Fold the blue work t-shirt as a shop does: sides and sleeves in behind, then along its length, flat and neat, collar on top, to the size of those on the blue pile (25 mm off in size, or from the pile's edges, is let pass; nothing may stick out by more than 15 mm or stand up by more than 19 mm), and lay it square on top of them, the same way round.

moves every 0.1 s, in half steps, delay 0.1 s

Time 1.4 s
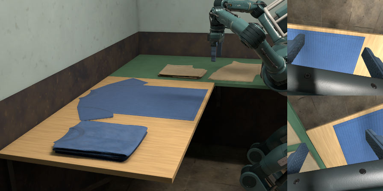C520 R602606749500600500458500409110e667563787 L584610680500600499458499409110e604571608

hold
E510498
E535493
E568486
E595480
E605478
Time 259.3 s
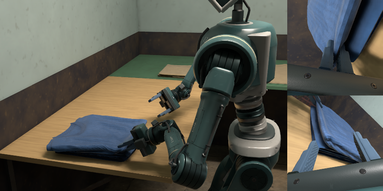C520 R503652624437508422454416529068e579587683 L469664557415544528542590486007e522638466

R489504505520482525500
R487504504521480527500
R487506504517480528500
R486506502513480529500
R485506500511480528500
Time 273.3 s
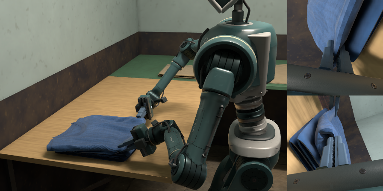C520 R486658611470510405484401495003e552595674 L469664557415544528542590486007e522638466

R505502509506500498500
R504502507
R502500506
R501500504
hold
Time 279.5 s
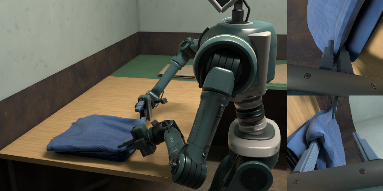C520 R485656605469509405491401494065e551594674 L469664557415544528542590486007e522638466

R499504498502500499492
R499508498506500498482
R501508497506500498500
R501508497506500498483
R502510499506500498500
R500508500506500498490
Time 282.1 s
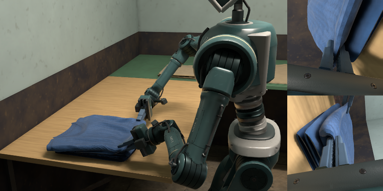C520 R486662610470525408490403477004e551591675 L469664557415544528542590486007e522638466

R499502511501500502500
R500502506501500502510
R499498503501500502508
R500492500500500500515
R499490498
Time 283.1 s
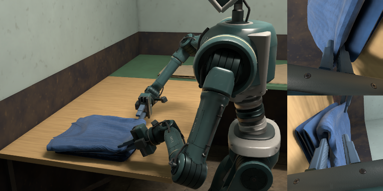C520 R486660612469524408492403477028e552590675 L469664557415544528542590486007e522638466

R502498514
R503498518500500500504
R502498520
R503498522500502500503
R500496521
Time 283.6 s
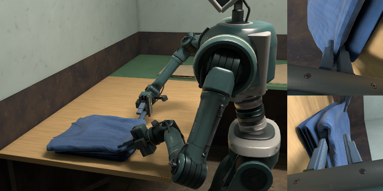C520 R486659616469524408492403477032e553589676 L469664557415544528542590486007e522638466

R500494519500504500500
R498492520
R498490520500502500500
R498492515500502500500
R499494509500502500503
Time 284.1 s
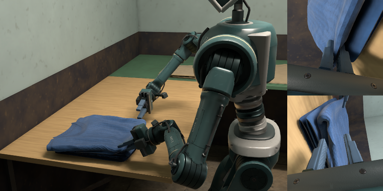C520 R486657621467524409492403477033e556588677 L469664557415544528542590486007e522638466

hold
hold
hold
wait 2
R501498502 L500498500500500500506e506504500
R501496504500502500503 L498496501500500500513e513508500
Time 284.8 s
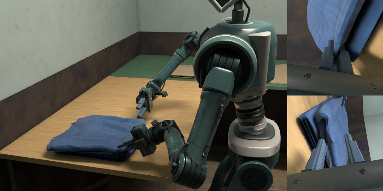C520 R486656623466524409492403477036e556587678 L469664557415544528542590486007e522638466

R501496504500504500500 L498498501e515508502
R500494506500506500504 L498500501500500500507e513508502
R499492509500506500500 L498496501e513506502
R500490508500506500500 L498498501499500498508e514508504
R500488508500508500500 L498496501e514506504
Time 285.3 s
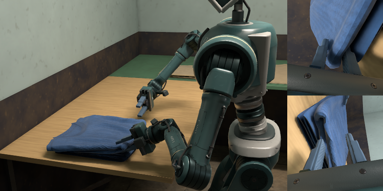C520 R486655624462524411491403478040e559586679 L468662558414543529541590487030e526640467

R501488510500510500505 L500500500e516506503
R499486511500510500500 L504500499e520506502
R499484511500510500503 L511500496500500500500e523508499
R499484511500510500500 L520500496501500502500e528508495
R499484511500510500503 L527500494501502504503e533506492
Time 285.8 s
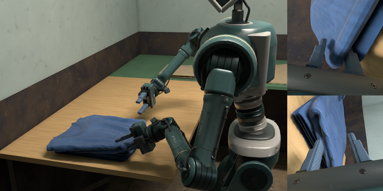C520 R486651627454524414489403479048e565583682 L469661557414543529541590487033e531642467

R499482509500510500500 L532500490e545506490
R499484509500512500500 L538500486501500502507e555506489
R498484507501512497500 L543496484e560504490
R498484507501510497504 L543494482499500498507e557502488
R498484507502510499500 L534484481499500496500e539498486
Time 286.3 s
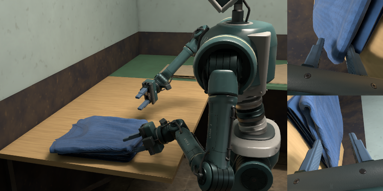C520 R486647629447525419486403479051e570581683 L477660555413540529538592488041e542643465

R499484509502512499500 L523476480496500495504
R499482509501512497500 L506464486496500493500
R498484507499510498505 L492460488497500490503
R498486507500510500500 L484460490497500490500
R498484507502510499500 L482460491497500490503
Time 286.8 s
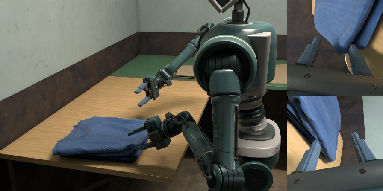C520 R485642632439527426482404480060e577579684 L481652550416546528544589485054e545642463

R499484509501512497500 L481460491497498490500e466500511
R496484508501512497504 L481460491497498490503
R496484508502510499500 L479462492497500490500
R496484508502510499500 L478464490497500490503
R498484507501512497500 L476464491497500490500
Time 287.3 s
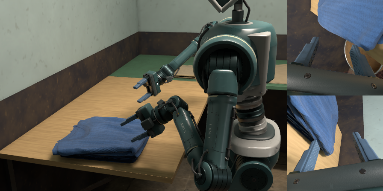C520 R484638634432529432479404480064e581577685 L476643548420554527551584483060e538642466

R498484507501512497505 L474466491497500490500
R496484508502510499500 L472466492497500490500
R496484508500510500500 L470468492496500489505e451494524
R495484506499510498500 L470470492497500490500e451490524
R495484506501512497504 L469470493497498490503
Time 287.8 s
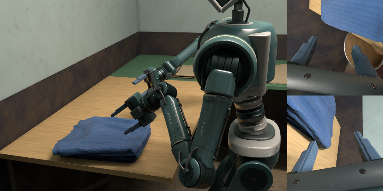C520 R484634636426531441475405482069e587576685 L468633545426563525559578480068e524641472

R495484506502512499500 L466472492497498490500
R496484508502510499500 L465472494497500490500
R495484506501510497500 L465474494497500490500
R495484506501510497504 L465474494498500492505
R497484503502510499500 L463478495498500492500
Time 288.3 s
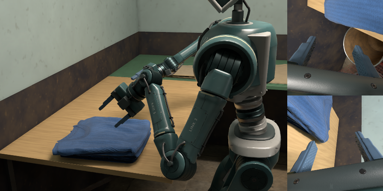C520 R482629637421533449472406483077e590575685 L459625544432569523566572478075e513638479

R497486503502510499500 L461478495497500490500
R497490505502508499500 L463480497498500492500
R497490503500506500500 L467484496498500494503e468478510
R497492503500506500500 L472486496498500494500
R497494503500506500503 L476488497498500494500
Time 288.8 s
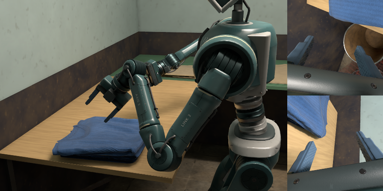C520 R481626638417534456470406484077e593575684 L450620543437575522571567476079e504633483

R499494503 L481492500
R500494500500502500500 L485496500499498498500
R500496500
hold
L500500500
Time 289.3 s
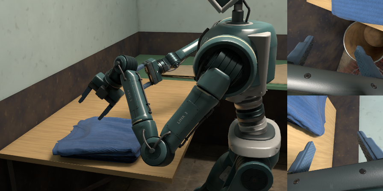C520 R481625639416534458470406485080e593576684 L446619542439576521573564476079e502631485

hold
B501499500
B509496505
L500500500 B523492512
R496504501499500498500 B535488518
B538486519
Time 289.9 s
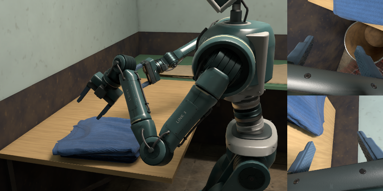C520 R474624640417534456470406484080e582576690 L441618543438576519573565478079e497631488

B531488516
B516494508
hold
hold
hold
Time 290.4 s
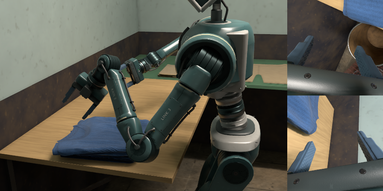C520 R461625643419534453470406483080e570575696 L432619545438577517574564481079e491631491

hold
hold
R500498500
hold
hold
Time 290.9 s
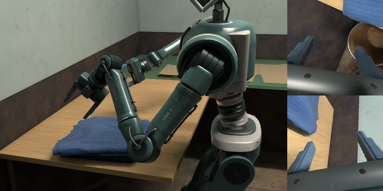C520 R462625643419534453470406483080e571575695 L432619545438576517574565481079e491631491

hold
hold
R500498498498500499500
R497496497494500500500
R495494495491502498500
R495494495487502497500
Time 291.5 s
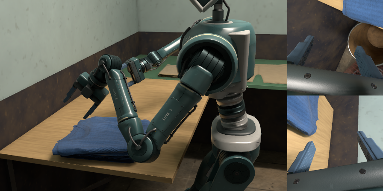C520 R461624643419533452470406486080e570575696 L432619545438576517574565481079e491631491

R494490491485502498500
R492488492481502497500
R491484490478504495500
R487482489474504494500
R487480489470504495500
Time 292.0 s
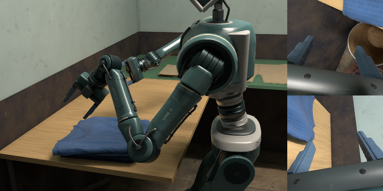C520 R459621640418528449466406503080e568576696 L432619545438576517574565481079e491631491

R484476492468506494500e486498501
R482474492466506494500
R477470491462508495500
R476468496459510494500
R475466498457510492500
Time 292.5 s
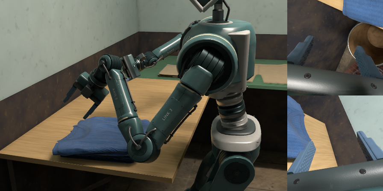C520 R454614638416515447462415536080e564578695 L432619545438576517574565481079e491631491

R472464503453510493500e479502499
R469464508449512494500e477504498
R466464513449514494500e477504498
R463466517447516493500e479512497
R463468524444518491500e476512496
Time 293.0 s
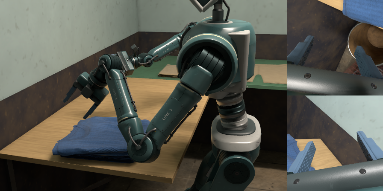C520 R447605639412500453463439570080e560578695 L432619545438576517574565481079e491631491

R462474530442520490500
R462478536440522490500
R461488543438524491500
R463496548437526489500
R464504552437528487500
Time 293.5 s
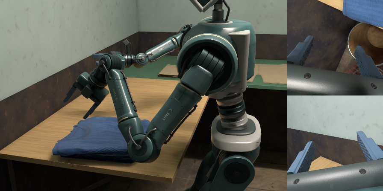C520 R436599647404487475476489596080e553582694 L432619545438576517574565481079e491631491

R468516553436528485500e480520493
R473528556436530485500e482524492
R478538561438534482500e482520492
R487538565438538482500
R497540573440542482500
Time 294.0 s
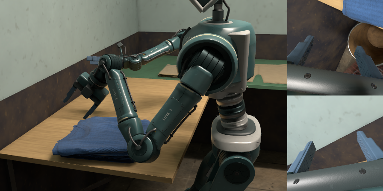C520 R428605664401498512509552585080e547587692 L432619545438576517574565481079e491632491

R508542574442544481500
R517548570444544481500
R527556559445544479500
R534564545446544474500
R539564534450542471500
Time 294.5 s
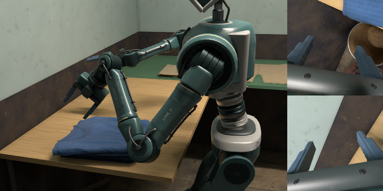C520 R432619682415531543548580537080e545587691 L432619545438576517574565481079e491632491

R541564523455536468500
R538562513461528466500
R534556506464520464500
R533548494464514464500
R531540482461510466500
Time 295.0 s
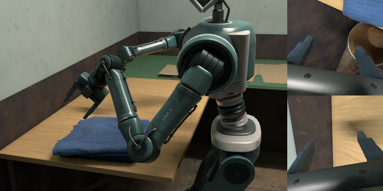C520 R441633686441567545573568494080e543586691 L432619545438576517574565481079e491632491

R530534472459506469500
R528526464460502471500
R524518457460498473500
R517512452460494479500
R506504449459490485500
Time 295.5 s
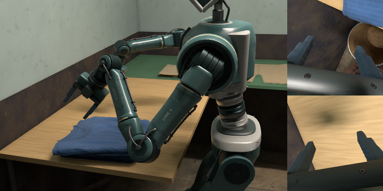C520 R449641677468594514589535470080e540586690 L432619545438576517574565481079e491632491

R501500446458486488500
R500494442458488490500
R502490442459490492500
R502484442462492495500
R503482446464492495500
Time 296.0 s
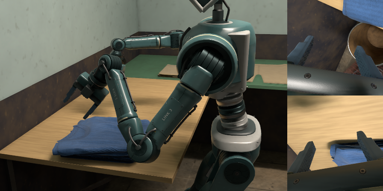C520 R450640662478594475594514470080e537588688 L432619545438576517574565481079e491632491

R503478452464494497500e491504496
R500474457467494498500e495500497
R499474461471494499500e495500497
R498474466473494500500
R497476472476496502500
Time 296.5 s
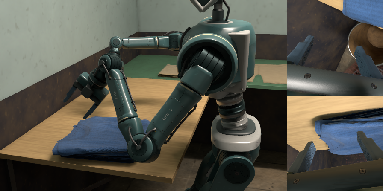C520 R450634650482583447596503473080e536589687 L432619545438576517574565481079e491631491

R499478478480496501500
R500482482484496500500
R499484486486498501500
R497486488490498502500
R499492494494498501500
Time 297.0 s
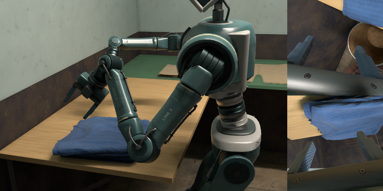C520 R450628644483572433597500475080e535591686 L432619545438576517574565481079e491631491

R499496496
hold
hold
hold
R500502500498500500500 L500500500498504500500
L498500500496508499500
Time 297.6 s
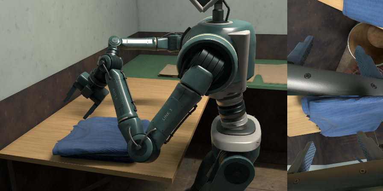C520 R450627644483571431597500476080e535591686 L432619545438576517574564480079e491631490

R500504500 L498500500491514498500
R500504500 L496500501489518499500
R500506498 L497502503487522497500
R498506499e498494500 L497502503486526495500
R498508500 L496502501484528496500
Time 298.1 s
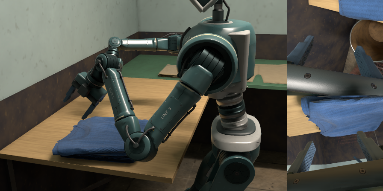C520 R449629643483570431597500476080e535591686 L432619546443580520570560460079e489628488

R500508500498500500500 L494500501483530498500
R500508500 L494502501483530498500
R498508500 L496502501484528496500e482472476
R498510499 L496502499484528496500e477460466
R498512499498500500500 L496502499483530496503e477458466
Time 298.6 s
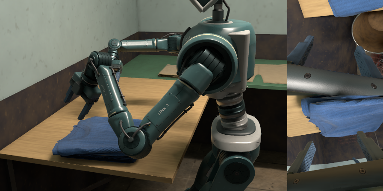C520 R449631643483570430597500476080e534592686 L430620546451584521557550434079e484621483

R498512499 L496502499483530496500e480458470
R498512500 L496502499484530496500e482460476
R498512499498500500500 L496502499484528496500
R498512499498500500503 L496502499485528498500
R498512499498500500500 L496502499483530498500
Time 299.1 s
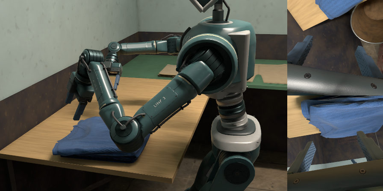C520 R448634643482568429597500476081e534593685 L429620546459589520537536414082e480613478

R500514498498500500500 L497504497483530496500e489478497
R498514499 L497504497483530496500e485468491
R498514499498500500500 L495502497484528496500e485464487
R498514499 L495502497484528496500
R498514499498500500500 L497502497483530498503
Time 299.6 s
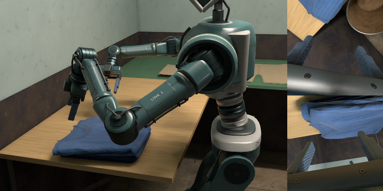C520 R448638643482567428597500476083e534595684 L428621545466593516515522404082e477607477

R498514499498500500500 L497504497483530498500
R498514499498500500500 L495504497484528496500e489474499
R498514499498500500500 L495502497484528496500
R498514499498500500500 L495502495483530498500e489472499
R498514500498500500500 L497504497487530499500
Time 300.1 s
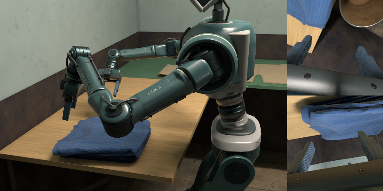C520 R447642642482566427597500476083e533597683 L427622544473596510488507401085e474601477

R498514500498500500500 L495502497492530500500
R498514499498500500500 L496504499500530502500
R496514499498502500500 L494502500507530504500
R498512499498500500500 L496504499510532506500
R498512499498500500503 L496504499510532508500
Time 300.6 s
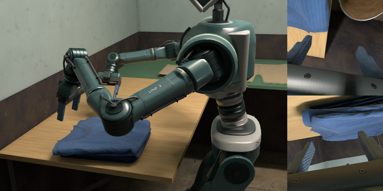C520 R447646642481564426597500476083e532599682 L426623544474595518457505410085e475599473

R498514499498500500500 L495504497510532508500
R498516499498500500500 L493504498510532506500
R498514499498500500500 L495506497512532505500
R498514499498500500500 L495508495512530505500
R498512499498500500500 L497508495510532506500
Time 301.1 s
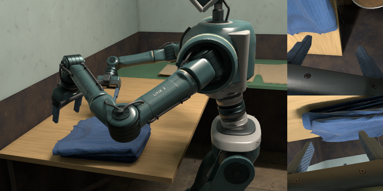C520 R446649642481563424597500476086e531601680 L424624543476591535432510427085e479600467

R498514499498500500500 L497508495510532506503
R498514499498500500500 L497508497510532506500
R498514499498500500500 L497510495510532506500
R498514499498500500500 L497508495512532507500
R498514500498500500500 L497510495512532507500
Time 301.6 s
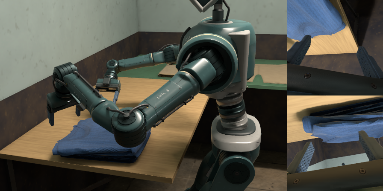C520 R445653641481561423597500476086e530603679 L423626542483586548415511449088e482602463

R498514499498500500500 L497512495510532506500
R498514499498500500503 L497514495510532506500
R498514499498500500500 L497514497510532506500
R498514499498500500500 L499516496510532506500
R498514499498500500500 L499518496510532506500
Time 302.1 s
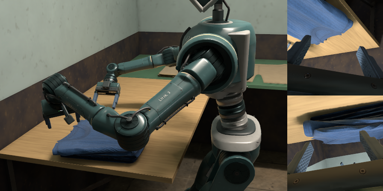C520 R445657641481559422597500476089e529606677 L423630540495579561402509481088e484604463

R498512499 L499518496510532508500
R498510500498500500500 L497518497510532508500
R498510500 L500520498510532506500
R498510499 L498522500510532506500
R498510499498500500500 L498526500512530505500
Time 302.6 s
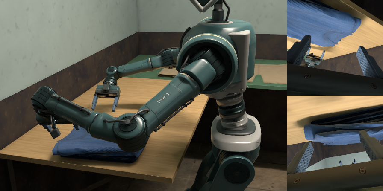C520 R444660640481558421597500476089e527607675 L422636540510573567401504511088e482607467

R498508499 L497538505516524504500
R498508500 L496554509517516502500e496518524
R498506500 L493570514516508498500
R500506500 L492580516516502496500
R500506500 L494578518514500497500
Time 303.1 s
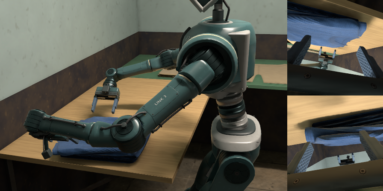C520 R444662640481558421597500476089e526608674 L421651542519563576403501524088e481613476

R500506500498500500500 L496564516510500500500
R500504498 L497548511506500500500
L498532507504500499500
L499516502
hold
